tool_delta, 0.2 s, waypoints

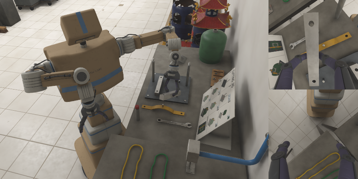R -256 867 735, 0 100 0, 87 0 50, 126, tips 0 -74 146, 0 74 147. L 178 927 1015, -12 88 -45, -76 21 62, 23, tips 0 19 145, 0 -20 145. Base. Camera 1066, -4 65 76, 100 6 0

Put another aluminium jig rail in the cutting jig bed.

R500500500500500500500 L455524470504496480485t500471485i500540477 B500500500
